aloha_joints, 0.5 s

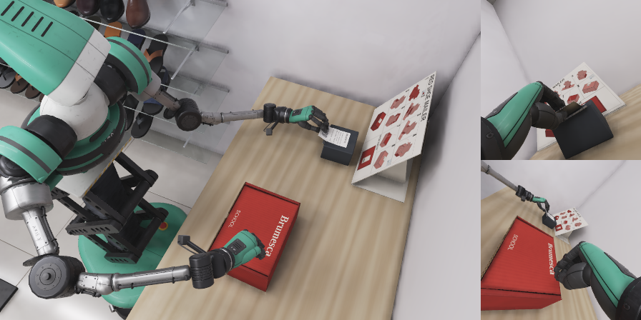R joints 74 40 -64 76 109 -52 -53, 620 -93 960, 18 28 -94, 30 90 32, 0, tips 15 41 124, 21 51 126, 4 49 125, -12 51 122, -28 53 109. L joints 35 13 40 52 107 -41 -115, 667 507 871, 90 5 -44, -44 -2 -90, 0, tips 15 -42 123, 21 -53 125, 4 -54 125, -12 -51 121, -28 -51 109. Torso joints 253. Base. Camera 774 -506 1952, -25 55 -80, 91 42 1
[0.612, 0.232, 0.704, 0.913, 1.873, -0.723, -2.008, 0.00, 0.015, -0.042, 0.123, 0.021, -0.053, 0.125, 0.004, -0.054, 0.125, -0.012, -0.051, 0.121, -0.028, -0.051, 0.109, 1.290, 0.702, -1.123, 1.323, 1.898, -0.909, -0.933, 0.00, 0.015, 0.041, 0.124, 0.021, 0.051, 0.126, 0.004, 0.049, 0.125, -0.012, 0.051, 0.122, -0.028, 0.053, 0.109, 0.253, 0.000, 0.000, 0.000]

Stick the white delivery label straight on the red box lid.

[0.302, 0.402, 0.400, 1.503, 1.419, -0.424, -1.056, 0.00, 0.016, -0.051, 0.120, 0.021, -0.048, 0.123, 0.004, -0.051, 0.124, -0.012, -0.050, 0.121, -0.028, -0.051, 0.109, 1.291, 0.703, -1.122, 1.325, 1.898, -0.909, -0.932, 0.00, 0.015, 0.045, 0.123, 0.021, 0.048, 0.125, 0.004, 0.049, 0.125, -0.012, 0.052, 0.122, -0.028, 0.053, 0.109, 0.252, 0.000, 0.000, 0.000]
